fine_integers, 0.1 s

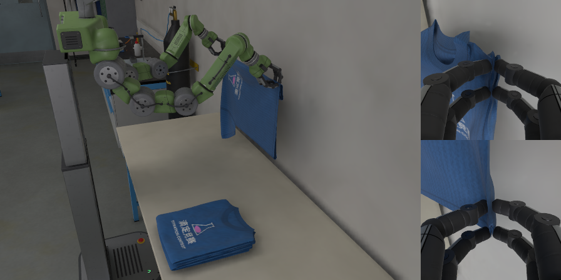R 751 -303 536, 73 -1 -68, 68 -1 73, 0, tips 18 -8 144, 18 8 144, -18 9 144, -18 -8 143. L 753 300 537, 73 -1 -68, 68 0 73, 0, tips 18 10 145, 18 -6 143, -18 -7 144, -18 9 145. Base. Camera -1 -1530 982, 31 83 -46, 94 -35 0
75067,-30292,53639,17432,17247,7550,11,1820,-776,14373,1842,835,14377,-1842,852,14374,-1842,-756,14341,75292,29979,53655,17411,17281,7492,44,1847,998,14474,1842,-646,14323,-1842,-709,14382,-1842,930,14462,0,0,0

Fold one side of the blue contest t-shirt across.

75035,-30306,53679,17431,17234,7559,0,1833,1613,12901,1842,-2625,12035,-1842,-2535,12054,-1842,2507,12099,75255,29999,53696,17400,17277,7504,0,1843,-1570,12960,1842,2699,11960,-1842,2770,11929,-1842,-2713,11926,3,1,-1
